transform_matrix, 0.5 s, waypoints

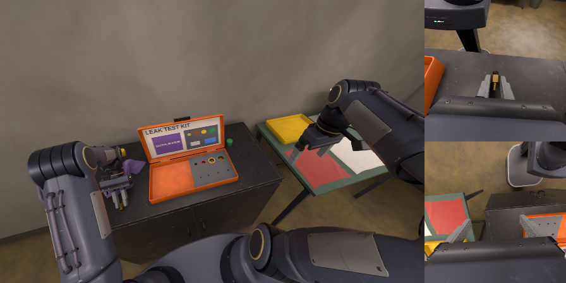R 255 -423 270, 0 0 -100, 0 100 0, 110. L 403 289 16, -70 -1 -71, -1 100 0, 21. Base. Camera 51 -23 650, 68 -20 -70, -28 -96 0
right matrix: -1.000 0.000 -0.002 0.255 0.000 1.000 0.001 -0.423 0.002 0.001 -1.000 0.270; gripper: 0.110
left matrix: -0.710 -0.009 -0.704 0.403 -0.007 1.000 -0.006 0.289 0.704 0.000 -0.710 0.016; gripper: 0.021
base: 0.000 0.000 0.000

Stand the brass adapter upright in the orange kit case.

right matrix: -1.000 0.000 -0.001 0.255 0.000 1.000 0.001 -0.423 0.001 0.001 -1.000 0.270
left matrix: -0.725 0.001 -0.689 0.404 0.011 1.000 -0.011 0.284 0.689 -0.016 -0.724 0.051; gripper: 0.016
